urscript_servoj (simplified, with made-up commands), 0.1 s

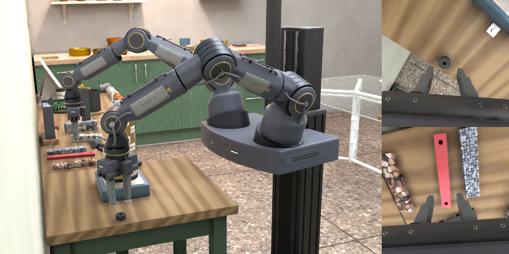R joints 26 54 -17 54 -3 61 -16, 537 -534 93, 0 0 -100, -30 -95 0, 42. L joints -2 67 13 63 -38 60 -42, 607 103 69, 0 0 -100, -95 -31 0, 43. Torso joints 528. Base. Camera 1042 1254 589, -49 -84 -25, -86 51 -2
right: servoj([0.4521, 0.9365, -0.2975, 0.9466, -0.0490, 1.0721, -0.2799])
right: rq_move(159)
left: servoj([-0.0380, 1.1610, 0.2291, 1.1019, -0.6601, 1.0463, -0.7308])
left: rq_move(154)
set_torso([0.528])
set_base([0.000, 0.000, 0.0000])

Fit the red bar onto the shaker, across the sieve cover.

right: servoj([0.4627, 0.9762, -0.2952, 0.9457, -0.0441, 1.0348, -0.2705])
set_base([0.000, 0.000, 0.0001])
